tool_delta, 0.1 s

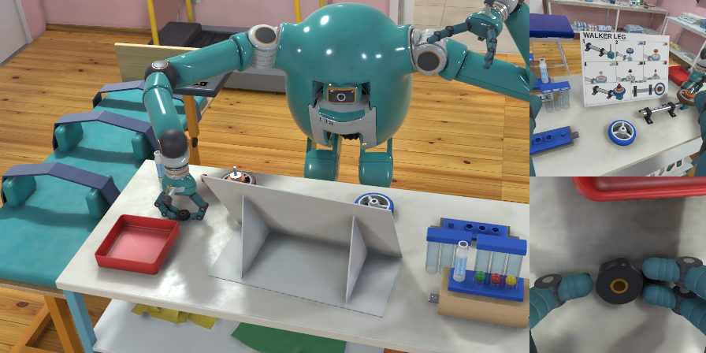R -297 1127 1380, -4 100 2, -96 -4 27, 37, tips 0 -28 130, 12 26 130, -12 26 130. L 411 753 1495, -67 19 -72, -74 -11 66, 126, tips 0 75 145, 12 -74 147, -12 -74 147. Base. Camera 1128, -4 59 81, 100 8 0

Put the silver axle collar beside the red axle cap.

R500502487500500500498t500502499i500500500m500499500 L500500500
